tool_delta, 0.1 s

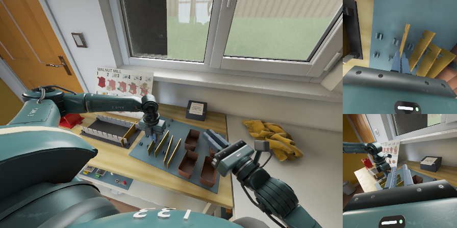R 127 320 281, -50 1 87, 87 1 49, 16. L -83 481 395, 1 100 0, 95 -1 -31, 1. Base. Head 31 39. Camera 1326, 0 63 78, 100 0 0

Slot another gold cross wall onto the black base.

R502507489 L500500492500500500499 E499500
